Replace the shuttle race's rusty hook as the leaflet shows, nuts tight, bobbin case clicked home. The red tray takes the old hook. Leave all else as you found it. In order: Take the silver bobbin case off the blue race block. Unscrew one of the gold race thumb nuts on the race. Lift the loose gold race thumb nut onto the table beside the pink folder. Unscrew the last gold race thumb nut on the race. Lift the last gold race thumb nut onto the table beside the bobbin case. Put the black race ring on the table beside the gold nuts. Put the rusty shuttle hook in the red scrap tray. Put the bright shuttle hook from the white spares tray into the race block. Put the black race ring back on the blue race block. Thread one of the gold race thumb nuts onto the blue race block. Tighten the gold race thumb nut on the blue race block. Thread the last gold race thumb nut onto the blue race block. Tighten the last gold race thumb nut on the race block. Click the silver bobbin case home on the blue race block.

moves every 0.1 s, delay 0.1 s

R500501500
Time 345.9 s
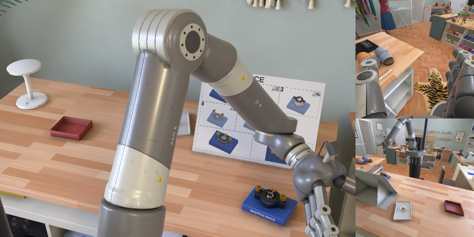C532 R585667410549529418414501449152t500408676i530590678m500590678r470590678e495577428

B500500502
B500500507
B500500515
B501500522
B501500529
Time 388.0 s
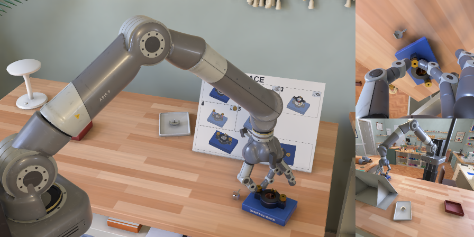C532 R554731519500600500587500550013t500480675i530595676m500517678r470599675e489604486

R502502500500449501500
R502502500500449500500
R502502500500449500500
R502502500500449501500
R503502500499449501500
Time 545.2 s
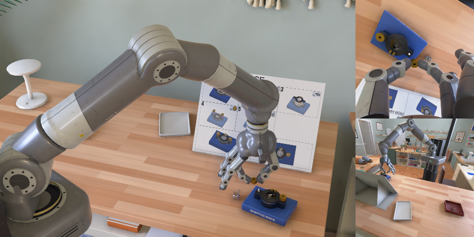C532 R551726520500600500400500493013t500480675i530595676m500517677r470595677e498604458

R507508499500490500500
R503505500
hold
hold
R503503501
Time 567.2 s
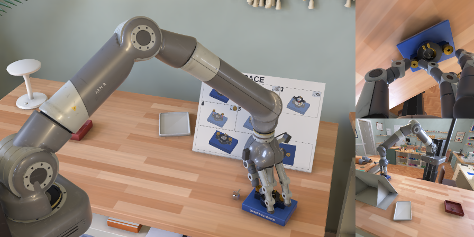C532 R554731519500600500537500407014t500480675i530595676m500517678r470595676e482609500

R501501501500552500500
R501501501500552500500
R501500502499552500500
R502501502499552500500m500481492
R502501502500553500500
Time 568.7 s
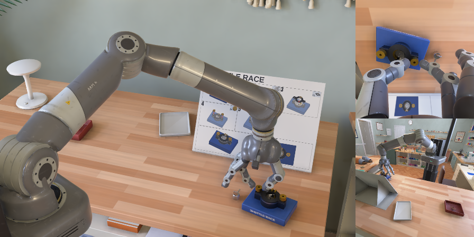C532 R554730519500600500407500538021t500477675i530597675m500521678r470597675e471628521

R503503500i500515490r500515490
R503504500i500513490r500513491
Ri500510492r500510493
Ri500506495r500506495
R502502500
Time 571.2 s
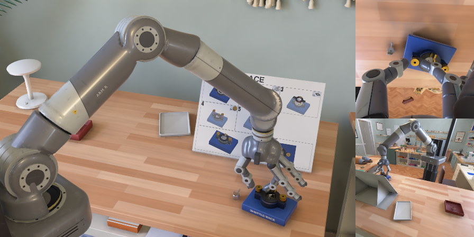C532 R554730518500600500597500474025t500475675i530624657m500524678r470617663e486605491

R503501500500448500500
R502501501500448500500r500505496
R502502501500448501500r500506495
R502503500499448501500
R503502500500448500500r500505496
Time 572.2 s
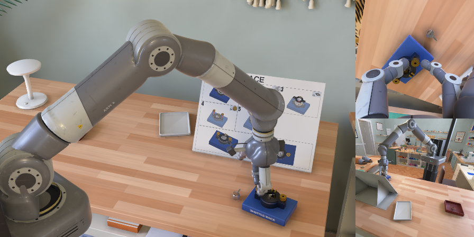C532 R554730518500600500480500598025t500475675i530624657m500524678r470623658e495604471

R502501501500448500500
R503501501500448501500
R503504500499448501500
R503506501500448500500t500504500m500496500
R503504501500448500500
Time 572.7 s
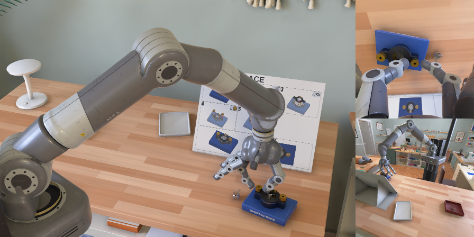C532 R554731518500600500406500534025t500475675i530624657m500524678r470624657e499607463

R502502501500456500500m500496500
R502501501500477501500t500503500m500496500
R502501501500494501500t500501500m500498499
Rt500506498i500496504m500490496r500495504
Rt500511496i500493506m500483493r500493506
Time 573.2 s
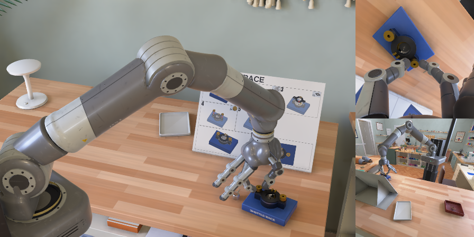C532 R554731518500600500404500473018t500478676i530624657m500519678r470624657e501609458

Rt500513495i500493506m500481492r500492506
Rt500514495i500492506m500481492r500492506
R503500502i500492506r500492506
Ri500492506r500492505
Ri500492505r500492505
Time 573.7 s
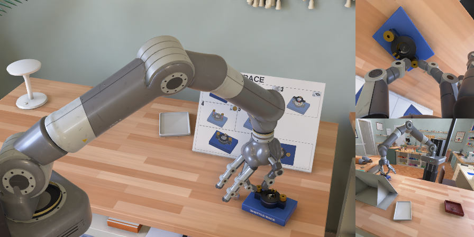C532 R554731518500600500403500474014t500480675i530614666m500517677r470613666e501609458

R502500502i500492505r500492505
Rr500492505
R502500502500501500500i500494503r500492505
R502500502500518500500r500492504
R502501502500540500500i500496502
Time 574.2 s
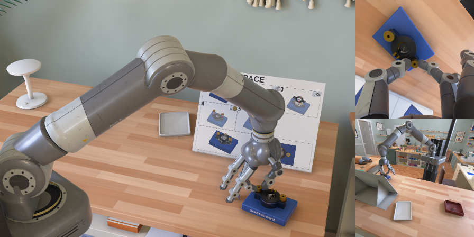C532 R554731518500600500403500475014t500480675i530603673m500517677r470601673e501608458

R502501502500551500500i500495502
R502500502500553500500e475477539
R503500502500553501500
R503500502500553501500i500498501r500499501
R503501502499553500500
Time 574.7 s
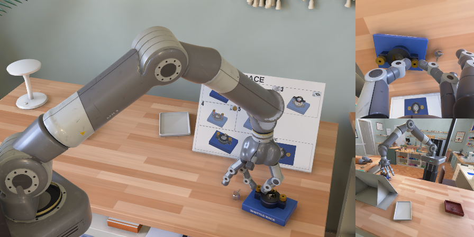C532 R554731518500600500420500560014t500480675i530596676m500517677r470596676e498606466

R503501501499553500500
R503500501500553500500
R503501501500553500500
R503501501499552500500
R503500501499552500500
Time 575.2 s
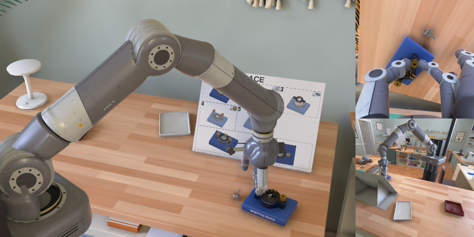C532 R554731519500600500511500599014t500480675i530595676m500517677r470595677e494604475

R503501500500552500500
R503501500500552500500
R503501500500553500500
R503501500499553500500
R502501500499552501500
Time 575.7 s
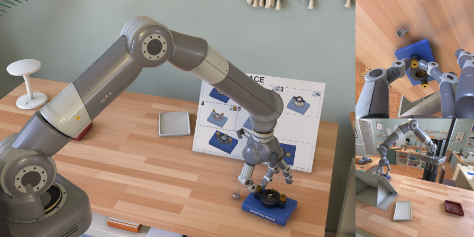C532 R554731519500600500590500543014t500480675i530595676m500517677r470595677e490604484

R502501500500552500500
R502501499500552500500
R502501500499552500500
R502501500499552500500
R501501500500552500500
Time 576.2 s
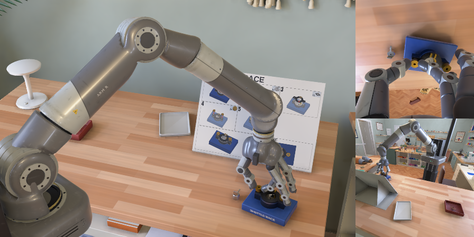C532 R554731519500600500584500446014t500480675i530595676m500517677r470595677e485607494

R501501500500552500500
R501501500499553501500
R501501501499553501500
R501501501499552500500
R501501501499552500500
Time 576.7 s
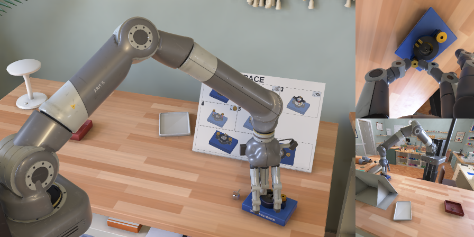C532 R554731519499600500498500400014t500480675i530595676m500517677r470595677e481612504

R501501501500552500500
R501501501500552500500
R501501502499552500500
R502501502499552500500
R502501502500553500500t500511496m500484494r500500499
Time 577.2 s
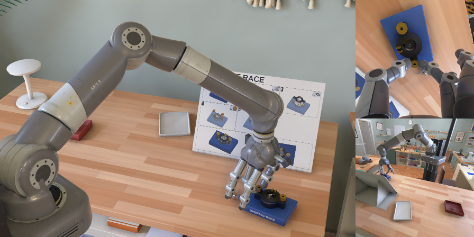C532 R554731518500600500414500449014t500480675i530595676m500517677r470595677e476619514

R502500502500553500500t500505499m500493498r500500499
R502498502500551501500t500499500m500500499r500501500
R502498501500534501500t500498500m500502500r500501500
R502501500499512500500t500496500m500504500
Rt500496500
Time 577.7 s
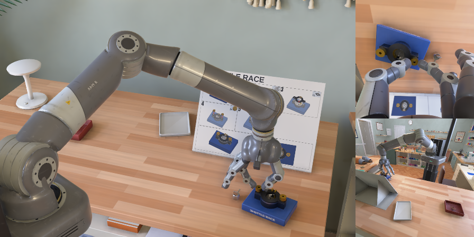C532 R554730519500600501407500536014t500480675i530595676m500517677r470596676e472628521

Ri500514492m500504500r500514492
R503503500500500501500t500497500i500517491r500519489
Ri500517490m500502501r500519488
R503502500500492500500i500515489r500516489
R502502501500472500500i500513490r500511491
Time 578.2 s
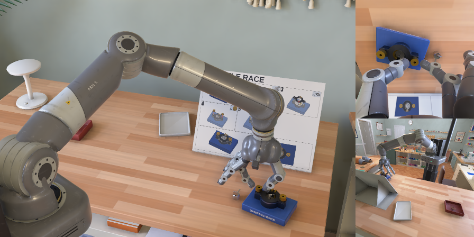C532 R554730519500600500408500538024t500475675i530611668m500522677r470612667e472628521

R502502501500455501500r500507494
R503502500499450501500i500505496r500504497
R503503500500450500500
R502505501500450500500i500501499
R502505501500450500500
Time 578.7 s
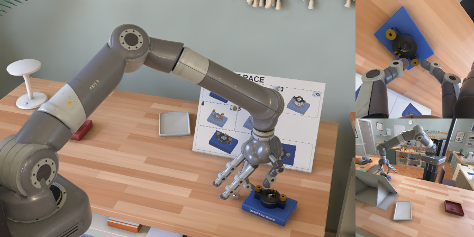C532 R554730519500600500407500462025t500474675i530624658m500523678r470625657e475620515

R502504501500450500500
R502502501500450500500t500504501m500495500
R502502501500450501500
R503502500500458501500t500504500m500495500
R503501501500478500500t500501499m500498499
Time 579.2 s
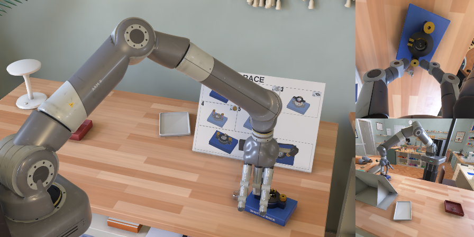C532 R554731519500600500480500402020t500477676i530624657m500520678r470625657e479613506

Rt500505498i500498502m500492497r500498501
Rt500509497i500493506m500485494r500495505
R503502501t500511496m500481492r500493506
R503502501500507501500t500511496i500492506m500480492r500492506
R503502501500524500500i500492506m500481492r500492506
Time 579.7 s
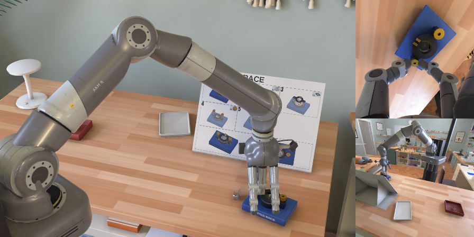C532 R554731519500600500499500400014t500480675i530619662m500517678r470620661e480611504

R503502501499538500500t500511496i500492506m500480492r500492506
R502502501499542500500i500492505m500481492r500492505
R503502501500543500500t500510496i500492505m500482492r500492505
R502503501500543501500t500509497i500492505m500483493r500492505
R502503502499536501500i500492505m500484493r500492505e460504534
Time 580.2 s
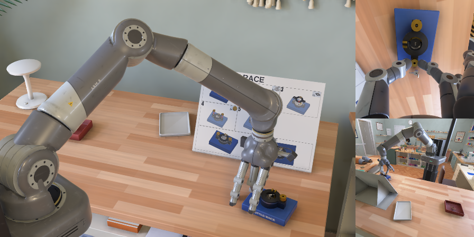C532 R554731518500600500438500422012t500481675i530607670m500516677r470607670e477616511

R503504501499519500500i500493503r500493504
R503504501t500508497i500496502r500496502
Rt500505498i500498501m500489496
Rt500501499i500502499m500495498r500501499
R503504501500503501500i500506496r500506496
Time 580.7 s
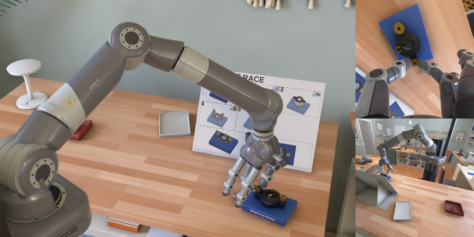C532 R554730519500600500415500447012t500481675i530599675m500517677r470599675e475619514

R503504501500512501500i500509494r500509494
R503504501500520500500i500510494r500510494
R503504501499522500500t500502500i500508495r500508495
R502504501499519500500i500506497r500506497
hold
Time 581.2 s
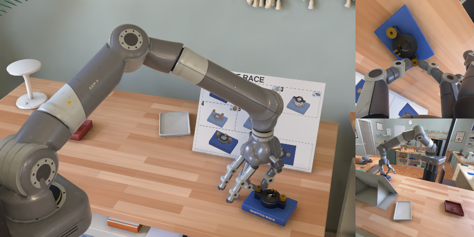C532 R554731519500600500404500471013t500480675i530609668m500517677r470609668e474622517

R503503500500502501500i500502499r500502499
Rm500495499
R503504501t500503499
Rt500501499m500497499
Rt500500499m500499500
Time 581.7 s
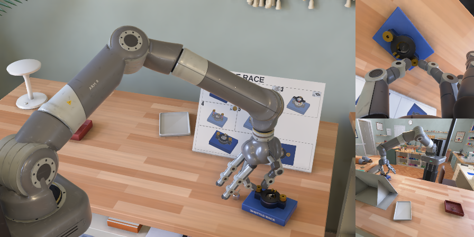C532 R554731519500600500402500479013t500481675i530613666m500517677r470613666e474623517

Rt500498500m500501500
Rt500497501m500502500
Rt500496501m500503500
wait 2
Rt500498500i500505496m500502500r500505496
R502501500500492500500i500508494m500502500r500508494
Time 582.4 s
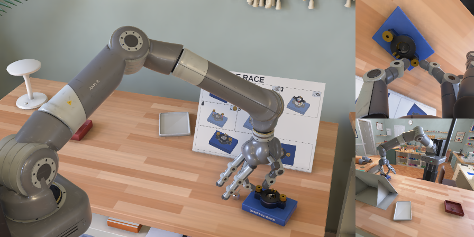C532 R554731519499600500402499479021t500477675i530613666m500520677r470613666e474623517

R502499500500473500500i500509493m500502500r500509493
R503499500500457500500i500506495r500506495
R503502500500451500500t500499501i500503497r500503497
R503505501500451500500m500501501
R502506501500451501500i500503497r500503497
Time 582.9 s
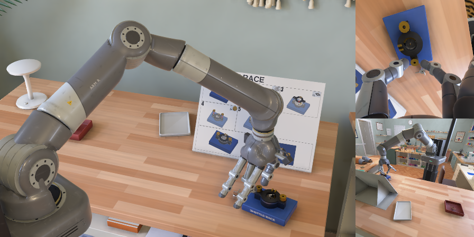C532 R554730518500600500429500430024t500475675i530622659m500523678r470622659e476617512

R502505501500451501500i500505496r500505496
R503503501500451500500
R502502501500452500500t500506500i500503497m500494500r500502498
R502501501500452500500
R503502501500459500500t500506500m500494500
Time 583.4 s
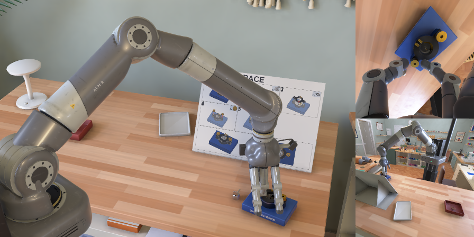C532 R554732519500600500516500401024t500475676i530625657m500522679r470625657e481611503

R503502501500478501500t500503499i500499501m500495498r500499501
Rt500506497i500493506m500489495r500494505
Rt500508497m500487495r500493506
Rt500508497i500492506m500487495r500492506
R502501501500508500500t500510496i500492506m500484493r500492506
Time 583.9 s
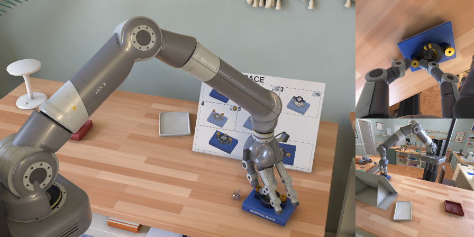C532 R554732519500600500552500415015t500480676i530620661m500518678r470620661e483609499

R502501501500526500500i500492506r500492506
R502501501499542500500t500511496i500492505m500483493r500492505
R502501501499547500500i500492505m500482493r500492505
R503501501500547500500t500511496i500492505m500481493r500492505
R503502500500547500500i500492505m500481493r500492505
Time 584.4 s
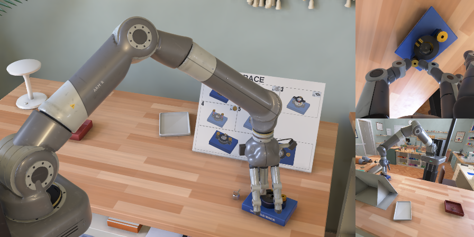C532 R554731519500600500500500400013t500481675i530608669m500518677r470607670e480612505

R502502500499540500500i500492505m500482493r500492504
R503502500499521500500t500510496i500494503r500495502
Rm500484494r500497501
R505502499500500500500t500509496m500485494r500496501
Rt500508497i500497501m500486495
